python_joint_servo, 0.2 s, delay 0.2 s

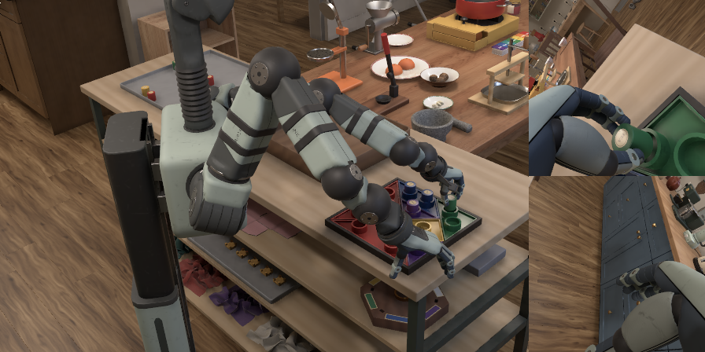R joints 157 -4 -49 126 -42 -5 -22, 433 -360 203, 0 0 -100, 100 0 0, 81, tips 13 -10 103, 18 89 104, 3 90 105, -11 90 102. L joints 108 -22 29 51 59 -14 24, 645 43 64, 7 4 -100, -80 -59 -9, 23, tips 12 -21 105, 20 -57 105, 5 -57 105, -8 -36 46. Torso joints 735. Base. Camera 109 -1292 1039, 5 85 -53, 99 -11 -9
right.servo_j([2.747, -0.068, -0.847, 2.194, -0.738, -0.093, -0.391])
right.gripper.move(0.081)
right.move_thumb(0.013, -0.010, 0.103)
right.move_index(0.018, 0.089, 0.104)
right.move_middle(0.003, 0.090, 0.105)
right.move_ring(-0.011, 0.090, 0.102)
left.servo_j([1.884, -0.383, 0.499, 0.895, 1.029, -0.248, 0.412])
left.gripper.move(0.023)
left.move_thumb(0.012, -0.021, 0.105)
left.move_index(0.020, -0.057, 0.105)
left.move_middle(0.005, -0.057, 0.105)
left.move_ring(-0.008, -0.036, 0.046)
torso.move(0.735)
base.move(0.000, 0.000, 0.000)

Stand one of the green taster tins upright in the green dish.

left.servo_j([1.857, -0.391, 0.485, 0.881, 1.025, -0.234, 0.419])
left.gripper.move(0.009)
left.move_thumb(0.013, -0.035, 0.101)
left.move_index(0.019, -0.050, 0.103)
left.move_middle(0.005, -0.051, 0.103)
